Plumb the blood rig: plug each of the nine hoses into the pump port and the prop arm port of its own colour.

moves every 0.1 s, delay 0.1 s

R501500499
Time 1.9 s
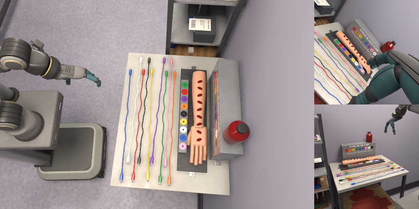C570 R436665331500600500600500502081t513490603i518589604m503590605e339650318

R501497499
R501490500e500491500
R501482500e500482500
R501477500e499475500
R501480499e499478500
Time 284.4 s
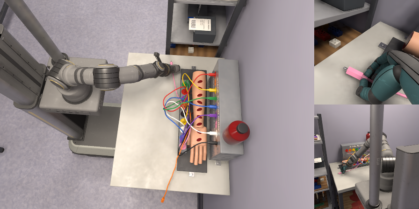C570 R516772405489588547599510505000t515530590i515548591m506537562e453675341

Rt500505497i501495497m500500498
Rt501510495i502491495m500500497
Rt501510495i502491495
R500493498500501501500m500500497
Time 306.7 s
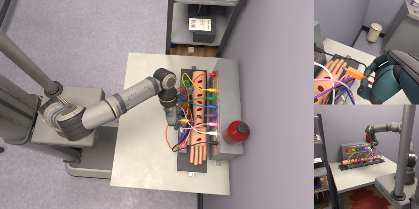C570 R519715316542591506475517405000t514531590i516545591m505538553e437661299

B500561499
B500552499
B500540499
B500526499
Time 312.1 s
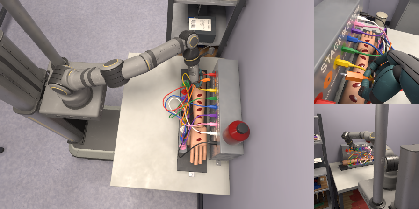C570 R547727363553585506469526408000t512532590i516545591m505538553e459679347

R502506502
R503506502500501499500
R503506503
R503506503
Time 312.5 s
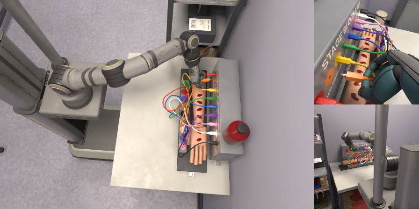C570 R548729363553584506469526409000t512532590i516545591m505538553e460681348

R502506503
R502506502
R502507501501500500500
R502507501
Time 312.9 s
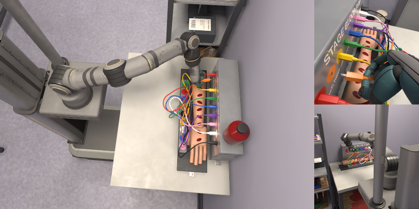C570 R549731364554584506469526409000t512532590i516545591m505538553e461682349

R502507501
R502506501
R503506501
R503506501
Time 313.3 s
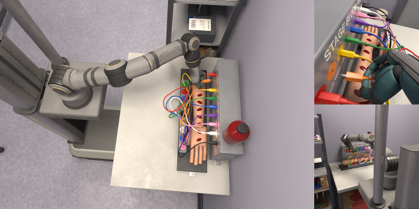C570 R549734365553584507469527409000t512532590i516545591m505538553e461683349

R503507501
R502507501
hold
hold
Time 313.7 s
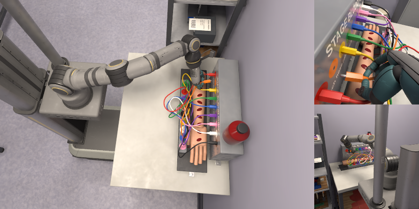C570 R550736365553584507469527409000t512532590i516545591m505538553e462685350

hold
hold
hold
hold
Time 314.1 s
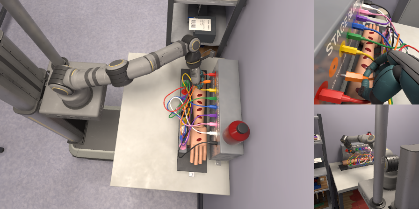C570 R550736365553584507469527409000t512532590i516545591m505538553e462685350

R501499498495501500500
R502498496490501501500
R504497494483501501500
R504496494479501501500
R504496494479501501500
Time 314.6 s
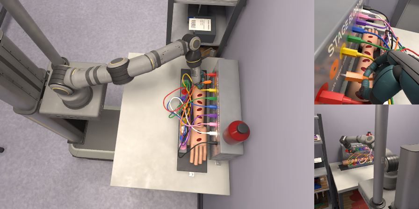C570 R551736364553585499468519407000t512532590i516545591m505538553e463687354

R503496495482501501500
R502498496489500501500
hold
R500499499498500500500
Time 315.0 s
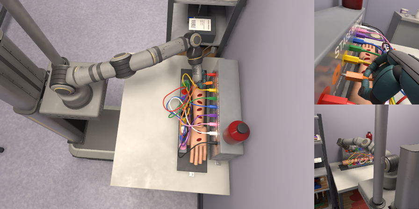C570 R552735362551583480467498406000t512532590i516545591m505538553e464692362

hold
hold
hold
R500500499
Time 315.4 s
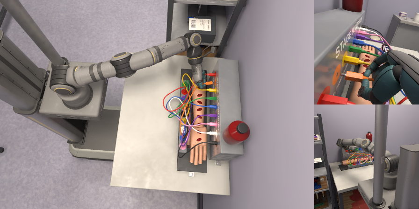C570 R552735362551583479467496406000t512532590i516545591m505538553e464692363

R500501500
R503501500
R506500499
R507500499
R505500499500499500500
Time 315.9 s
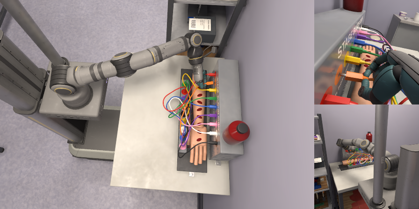C570 R553735362551583479467496406000t512532590i516545591m505538553e464694364

R503498501500495500500
R502496502500490500500
R501494503500487500500
R501494503500486501500
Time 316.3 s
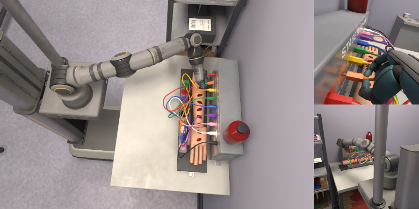C570 R554734362553583482473496404000t512532590i516545591m505538553e464693364

R501496503501489501500
hold
hold
R501500501500499500500
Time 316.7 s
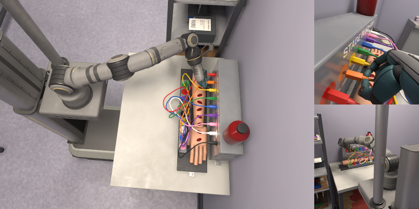C570 R554733363554584488483496401000t512532590i516546591m505538553e463687357

hold
hold
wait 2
R504499501t505517490i503484489
R507499502t506524482i505478481
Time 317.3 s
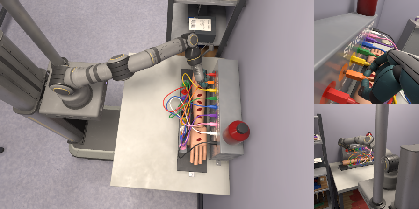C570 R554733363554584488484496401000t512532590i516546591m505538553e463686357

R510499503
R512500503i506477481
R513500504
R513501504t507523482
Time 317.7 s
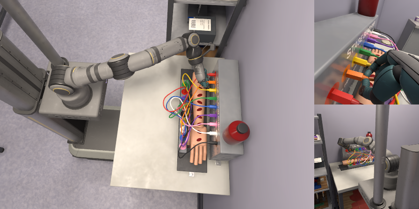C570 R555733363553584488483496401000t512533590i516546591m505538553e463689359

R512500503
hold
R509500501
R506499500
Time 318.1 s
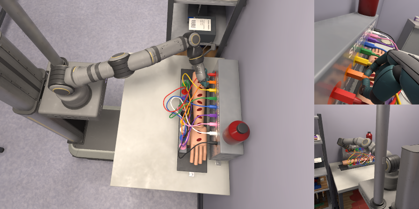C570 R555733364553584487482496402000t512534590i515547591m505538553e464692362

R504499499
R502499499
R501499499
hold
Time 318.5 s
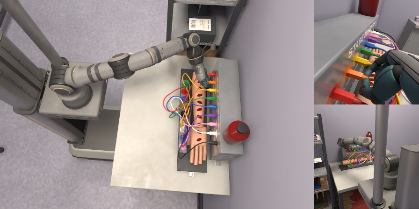C570 R555733364554583488483496402000t512534590i516547591m505538553e463689360

hold
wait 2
R500500499500500500500
hold
hold
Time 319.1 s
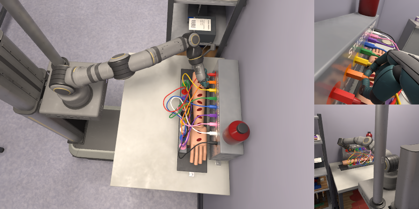C570 R555733363554584488483496401000t512534590i516546592m505538553e463688359

hold
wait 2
Rt505516488i504483487m500500502
R500499500t503503497i501496497m500500504
Rt502494500i499505500m500499505
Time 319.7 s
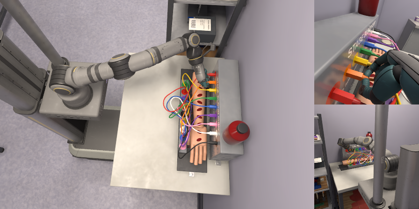C570 R555733363554584488483496402000t512533590i516546591m505537554e463688359

Rt502493500i499507500
Rt502494500i499507500m500500502
Rm500500502
Ri500501500
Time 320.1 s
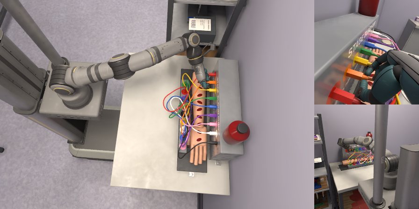C570 R555733363554584488483496401005t514527590i515553591m505537558e463688359

R499498500t501498501i500499500m500500502
R495490501m500500502
R490482502
R485475502m500500502
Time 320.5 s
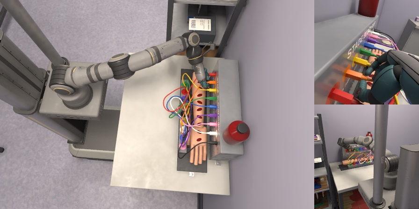C570 R555732364554583488484496401006t515526590i515553591m505537561e463688359

R484475502t499500500
R489482501t499501500
hold
hold
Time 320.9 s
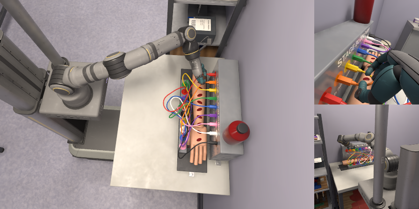C570 R550725365554583488484496401006t515526590i515553591m505536562e460681356

hold
R490487497501496500500t500496500i500504500
R478475494502491500500t499490500i499509500
R460463490503485500500t498486501i498514500
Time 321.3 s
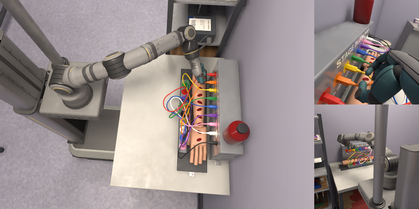C570 R549723365554584489485497401009t515525590i515555591m505537562e460680355

R445462486503481500500t498488501
R433470483503478500500t499493500i499507500
R427480482503477500500
R434491484502479501500
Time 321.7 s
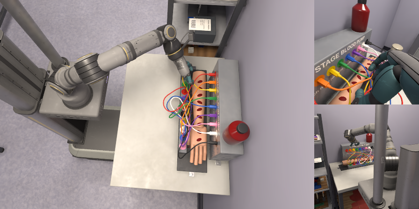C570 R532711361556583504507500400028t513512591i513567592m505537562e444660341

R445498487501483501500e423465503
R456502489501486502500e443483493
R459502490502488502500e457500467
R451499487503485502500e456518435
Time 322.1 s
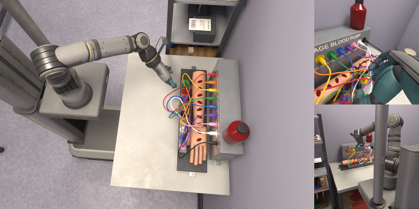C570 R513710357553583516527502404029t513511591i513568592m505537562e417646339

R440495483503481501500
R438491482503481500500
R444491484502483499500
R463494489501489499500
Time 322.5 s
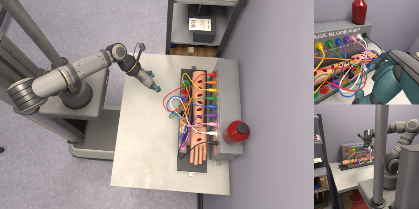C570 R494709353548583529545505411029t513511591i513568592m505537562e400654316

hold
hold
hold
hold
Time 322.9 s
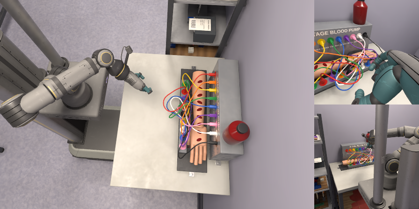C570 R487708351546582533552505414029t513511591i513568592m505537562e390664307

hold
hold
R501500500
hold
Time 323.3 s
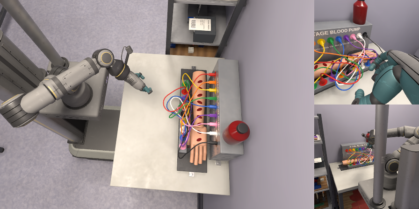C570 R487708351546583533551505414029t513511591i513568592m505537562e390664306

hold
R501500500
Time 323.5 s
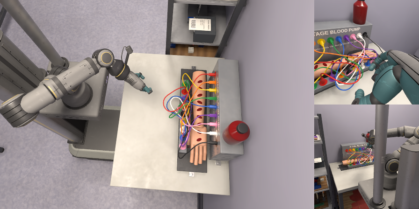C570 R487708351546583533551505414029t513511591i513568592m505537562e390664306

hold
hold
R501500500
done
